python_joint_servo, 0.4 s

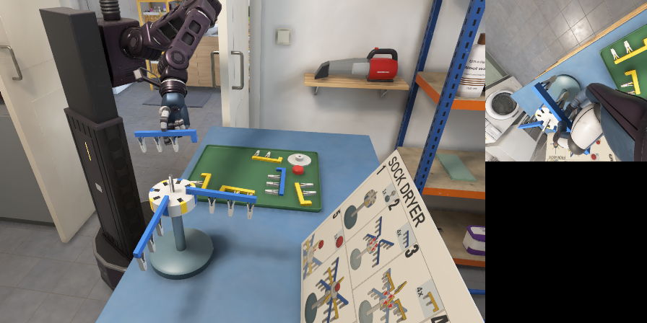R joints -21 121 -128 95 -72 -25 118, -232 -666 240, -68 -72 -8, 6 6 -100, 4, tips 16 26 91, 16 46 92, 6 37 55, -8 35 48, -18 35 44. Torso joints 662. Base. Camera -594 -1216 556, 64 57 -52, 66 -75 -1
arm.servo_j([-0.364, 2.118, -2.226, 1.660, -1.258, -0.431, 2.056])
arm.gripper.move(0.004)
arm.move_thumb(0.016, 0.026, 0.091)
arm.move_index(0.016, 0.046, 0.092)
arm.move_middle(0.006, 0.037, 0.055)
arm.move_ring(-0.008, 0.035, 0.048)
arm.move_little(-0.018, 0.035, 0.044)
torso.move(0.662)
base.move(0.000, 0.000, 0.000)

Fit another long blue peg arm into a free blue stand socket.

arm.servo_j([-0.283, 1.864, -2.539, 1.387, -1.404, -0.545, 2.337])
arm.gripper.move(0.000)
arm.move_thumb(0.015, 0.029, 0.089)
arm.move_index(0.017, 0.041, 0.089)
arm.move_middle(0.006, 0.038, 0.054)
arm.move_ring(-0.009, 0.035, 0.048)
torso.move(0.663)
